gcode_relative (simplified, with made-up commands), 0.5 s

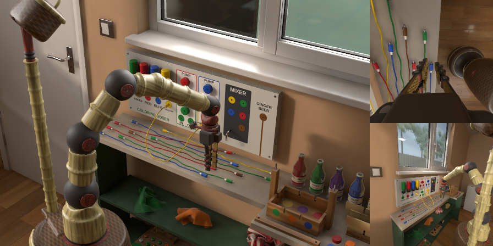R 591 -26 71, 1 -2 -100, -90 -44 0, 20. Base. Camera -512 -1530 1346, 47 73 -50, 84 -54 0

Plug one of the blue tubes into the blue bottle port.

G91 G1 X0.1 Y-0.5 Z-9.4 A0.9 B0.5 C-3.5 S20.1
